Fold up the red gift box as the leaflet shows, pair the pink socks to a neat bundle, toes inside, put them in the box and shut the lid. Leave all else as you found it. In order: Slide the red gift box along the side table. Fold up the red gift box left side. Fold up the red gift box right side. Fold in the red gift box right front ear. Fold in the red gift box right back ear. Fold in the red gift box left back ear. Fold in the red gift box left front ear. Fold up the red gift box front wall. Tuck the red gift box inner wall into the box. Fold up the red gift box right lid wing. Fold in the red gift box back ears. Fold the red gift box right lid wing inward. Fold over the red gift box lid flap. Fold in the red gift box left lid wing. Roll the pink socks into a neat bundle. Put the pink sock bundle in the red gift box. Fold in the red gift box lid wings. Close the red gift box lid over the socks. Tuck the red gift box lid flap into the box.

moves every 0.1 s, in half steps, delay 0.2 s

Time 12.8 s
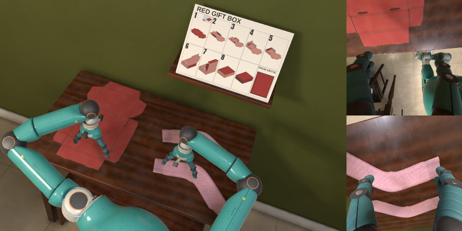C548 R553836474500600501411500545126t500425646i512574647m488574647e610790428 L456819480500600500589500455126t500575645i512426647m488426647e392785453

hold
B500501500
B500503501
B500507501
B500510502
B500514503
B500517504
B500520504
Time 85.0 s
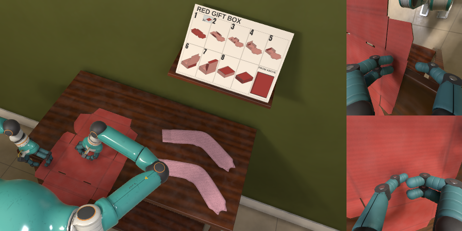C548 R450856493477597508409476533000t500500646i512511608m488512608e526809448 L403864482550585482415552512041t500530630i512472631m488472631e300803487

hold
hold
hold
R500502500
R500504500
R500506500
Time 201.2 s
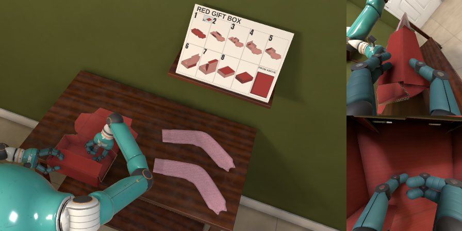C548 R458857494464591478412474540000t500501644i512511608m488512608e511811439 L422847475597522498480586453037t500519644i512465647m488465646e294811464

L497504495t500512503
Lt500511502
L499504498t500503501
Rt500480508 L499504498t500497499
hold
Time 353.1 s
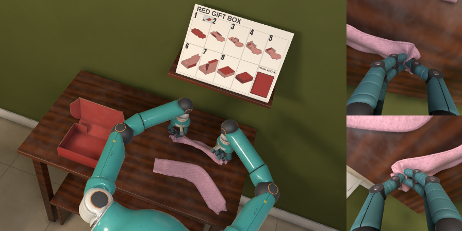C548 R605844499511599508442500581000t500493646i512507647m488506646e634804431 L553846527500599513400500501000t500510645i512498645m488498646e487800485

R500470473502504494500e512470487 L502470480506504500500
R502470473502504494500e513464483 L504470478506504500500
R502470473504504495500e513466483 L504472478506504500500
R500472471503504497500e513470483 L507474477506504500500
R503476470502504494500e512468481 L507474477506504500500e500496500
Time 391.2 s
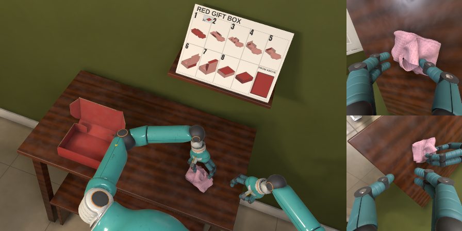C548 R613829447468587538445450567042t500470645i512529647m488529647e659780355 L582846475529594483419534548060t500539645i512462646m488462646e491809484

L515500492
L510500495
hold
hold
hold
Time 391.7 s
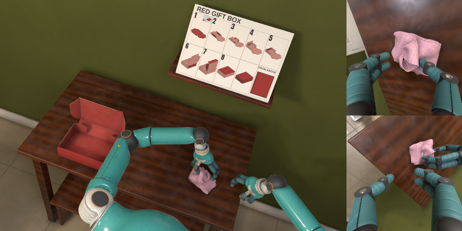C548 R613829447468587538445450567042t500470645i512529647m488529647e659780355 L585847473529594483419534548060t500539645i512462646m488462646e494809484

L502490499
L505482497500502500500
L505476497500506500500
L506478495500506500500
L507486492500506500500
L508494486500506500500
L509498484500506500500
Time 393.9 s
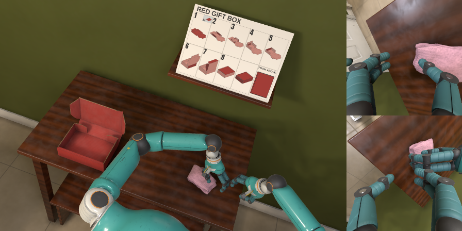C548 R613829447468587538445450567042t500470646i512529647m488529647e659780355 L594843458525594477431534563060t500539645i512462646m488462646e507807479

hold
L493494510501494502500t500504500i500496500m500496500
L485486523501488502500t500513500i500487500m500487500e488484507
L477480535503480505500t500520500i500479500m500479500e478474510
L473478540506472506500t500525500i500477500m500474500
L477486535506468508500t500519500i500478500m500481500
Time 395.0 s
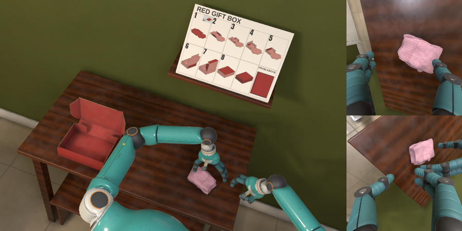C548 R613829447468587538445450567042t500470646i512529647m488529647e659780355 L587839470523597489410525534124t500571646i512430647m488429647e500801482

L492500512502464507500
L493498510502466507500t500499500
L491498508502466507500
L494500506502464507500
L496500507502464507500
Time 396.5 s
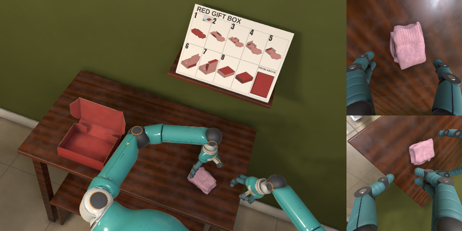C548 R613829447468587538445450567042t500470646i512529647m488529647e659780355 L582841477505600502420505440125t500571646i512429647m488430647e504796480

L499510502496466505500
L500510500497472503500
L499508502499480504500
L500504500499490502500
hold
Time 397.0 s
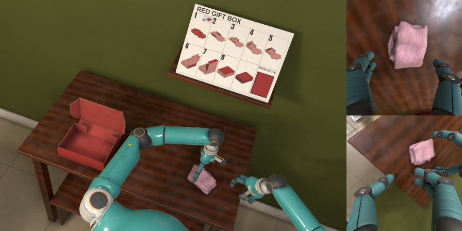C548 R613829447468587538445450567042t500470646i512529647m488529647e659780355 L581843477500600500441500419125t500571646i512429647m488430647e507797479

L500500500
hold
L500502500
L500510500
L500520500
L500534500e499512502
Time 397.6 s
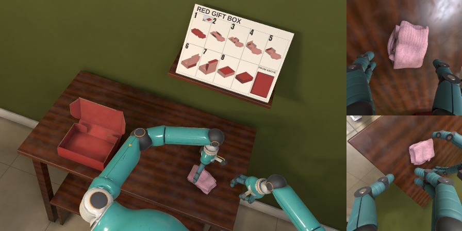C548 R613829447468587538445450567042t500470646i512529647m488529647e659780355 L581844477500600500444500417125t500571646i512429647m488430647e507797479

L498542499e497516503
L498546499
L500544500
L501536498
L500526500
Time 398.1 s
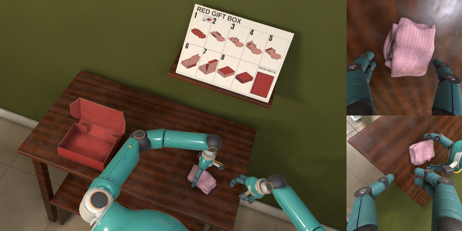C548 R613829447468587538445450567042t500470646i512529647m488529647e659780355 L581854477499600500444500417125t500571646i512429647m488430647e506802479

L500514500
hold
hold
Lt500496500i500504500m500503500
Lt500489500i500512500m500511500
Lt500489500i500512500
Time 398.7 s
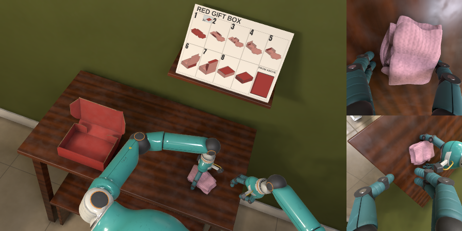C548 R613829447468587538445450567042t500470646i512529647m488529647e659780355 L581859477500600500444500417125t500571646i512430647m488430647e506805479

Lt500491499i500511499m500510499
Lt500494499i500511499m500510499
Lt500495500i500512500m500511500
Lt500495500i500513500m500512500
Lt500493500i500513500m500512500
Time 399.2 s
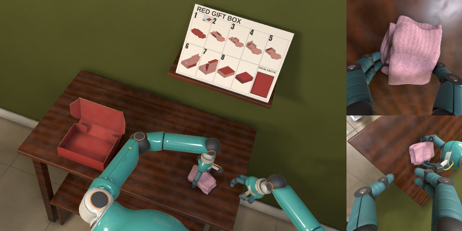C548 R613829447468587538445450567042t500470645i512529647m488529647e659780355 L581859477500600500444500417094t500558645i512447646m488446646e506805479

Lt500492500i500511500m500512500
Lt500491500i500505500m500505500
Lt500491500i500503500m500505500
Lt500491500
Lt500502500m500501500
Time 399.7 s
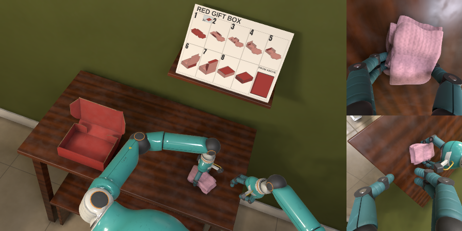C548 R613829447468587538445450567042t500470645i512529647m488529647e659780355 L581859477500600500444500417070t500548646i512461646m488460647e506805479

Lt500489499i500513499m500512499
Lt500475495i500523496m500523496
Lt500465491i500529493m500529493
Lt500472492i500524494m500524494
Lt500487496i500515497m500515497
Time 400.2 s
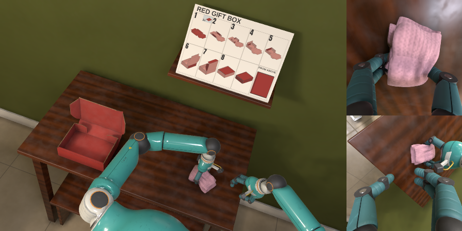C548 R613829447468587538445450567042t500470646i512529647m488529647e659780355 L581859477500600500444500417036t500529644i512476645m488475645e506805479

Lt500498501i500506501m500507500
Lt500503503i500502502m500502502
Lt500503503i500501502m500501502
Lt500503502i500500501m500500501
Li500500501
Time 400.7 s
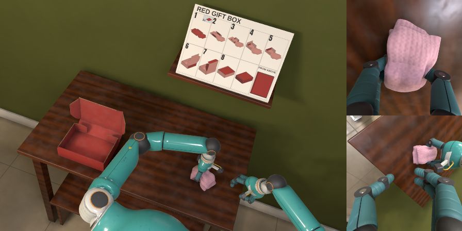C548 R613829447468587538445450567042t500470646i512529647m488529647e659780355 L581859477500600500444500417014t500519643i512489644m488486644e506805479

Lt500502501i500500501m500501500
Li500499501
Lt500502501m500500501
hold
hold
hold
hold
Lt500501501
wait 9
L500496500
L500490500
L500482500
L500474500
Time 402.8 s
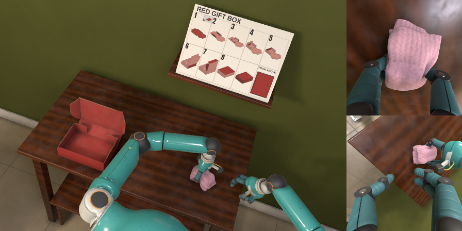C548 R613829447468587538445450567042t500470646i512529647m488529647e659780355 L581858477499600500443499417020t500523645i512487646m488485647e506805479

L500472500
L500472500
L500472500
L500472500
L500474500
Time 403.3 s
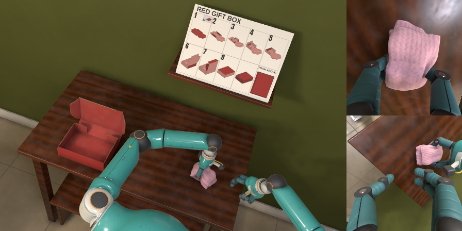C548 R613829447468587538445450567042t500470646i512529647m488529647e659780355 L581851477500600500444500417020t500524646i512487646m488485647e506802479

L500474500
L502472501
L502472501
L500478500
L500486500
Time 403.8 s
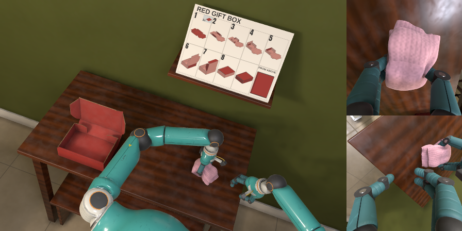C548 R613829447468587538445450567042t500470646i512529647m488529647e659780355 L581844477500600500444500417020t500524646i512487646m488485647e507798479

L500492500
Le498488499
hold
hold
hold
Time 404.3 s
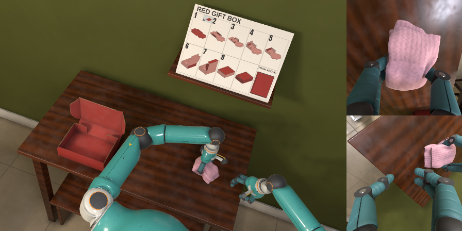C548 R613829447468587538445450567042t500470646i512529647m488529647e659780355 L581841477500600500443500418020t500524646i512487646m488485647e507795478

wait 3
R500496500 L500496500
R500484500e498488499 L500484500e505508497
R500468500e499472498 L500468500e506504494
R500456500501502498500e499462498 L500456500e507490490
R500446500e499460498 L500446500502500501500e508476488
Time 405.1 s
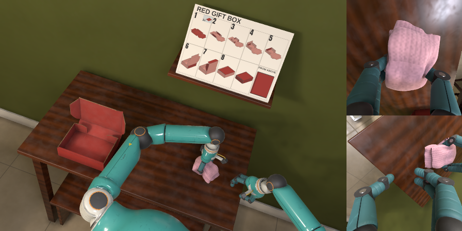C548 R613827447468587538445450567042t500470645i512529647m488529647e659779355 L581840477499600500444500417020t500524646i512487646m488485647e507795478

R501448498500500500500e501462498 L501448498e507472490
R500456500e501464498 L501454498e505470489
R499456502502500501500e502464501 L500458500e503468490
R500456500e500466500 L500458500e503466489
R501460498e502470501 L500458500e503468489
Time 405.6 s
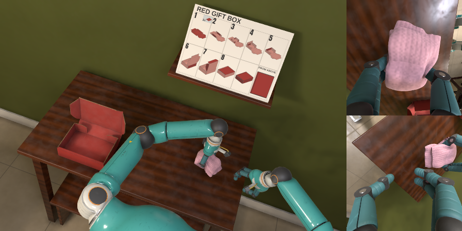C548 R613814447468587539445450567042t500470646i512529647m488529647e659769355 L581826477500600501444500417020t500524646i512487646m488485647e509789475

R501462498e503472503 L500460500e502470488
R500462500e503472503 L500462500e502468486
R499462502e505476506 L498462499e503470484
R500468500e505482506 L500468500e504474480
R500482500498500499500e506492508 L500484500e504484480
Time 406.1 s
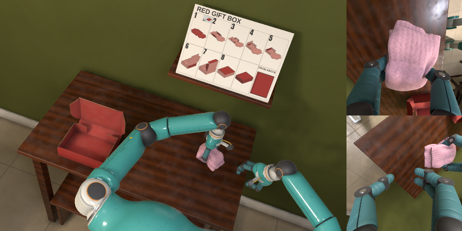C548 R613803447468586539445449567042t500470646i512529647m488529647e660760355 L581815477500600501444500417020t500524646i512487646m488485647e510780472

R502500501e504504507 L500502500498500501500e504502487
R502506501498500501500 Le504510495
R500502500 L500504500500500500500
hold
hold
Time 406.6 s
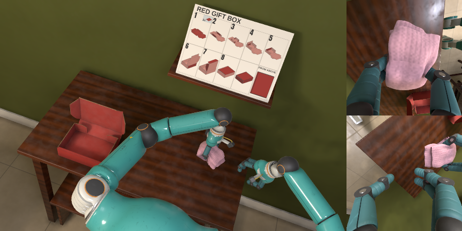C548 R613799447468587538445450567042t500470645i512529647m488529647e661759357 L581812477499600499444499417020t500524646i512487646m488485647e511778468

hold
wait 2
B500501500
B500502500
B499504500
B499505500
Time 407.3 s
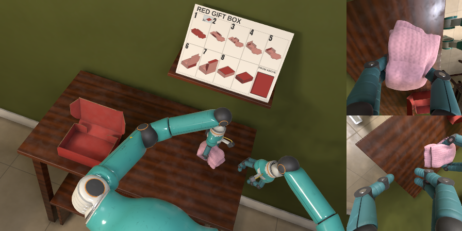C548 R613799447468587538445450567042t500470646i512529647m488529647e661759357 L581811477499600500443500417020t500524646i512487646m488485647e511778468

B499506500
L500498500 B499507500
B499509500
B499510500
B499510500
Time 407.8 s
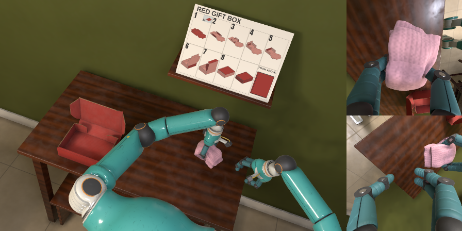C548 R610799447468587538445450567042t500470646i512529647m488529647e658759357 L578811477499600500444500417020t500524646i512487646m488485647e508778469

B498510500
B498510500
R500500500 B499510500
B499510500
B499510500
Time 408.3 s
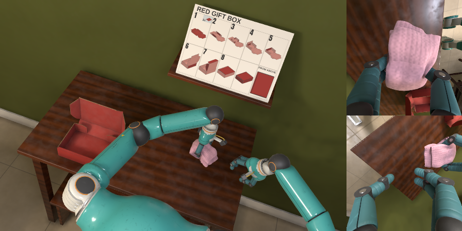C548 R605799448468587538445450567042t500470646i512529647m488529647e653759358 L573811478499600500443500417020t500524646i512487646m488485647e503778470

B498509500
B498508500
B499507500
B500506500
B500505500
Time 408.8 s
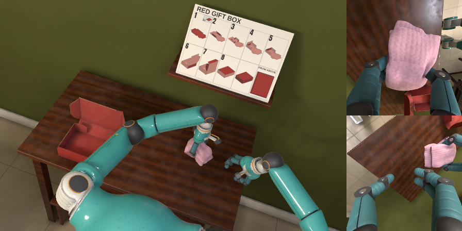C548 R600799449468587538445450567042t500470646i512529647m488529647e648759359 L568811479499600500443500417020t500524646i512487646m488485647e498778471

B499504500
hold
hold
B500501500
B500502500
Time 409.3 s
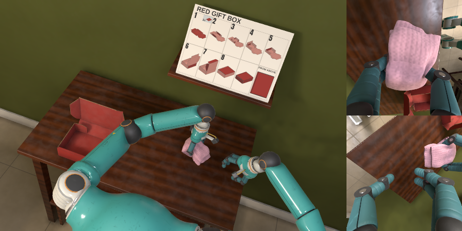C548 R597799450468587538445450567042t500470645i512529647m488529647e645759360 L565811480499600500443500417020t500524646i512487646m488485647e496778471

B500504500
B499506500
B499507500
B499507500
B499508500
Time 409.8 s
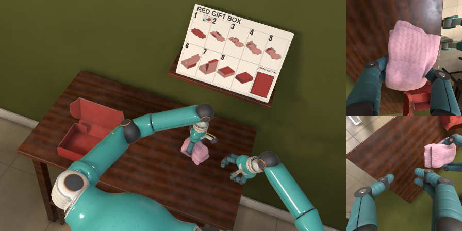C548 R596799450468587538445450567042t500470646i512529647m488529647e644759360 L564811480499600500443500417020t500524646i512487646m488485647e494778472

B499509500
B498510500
B498511500
B498511500
B499510500
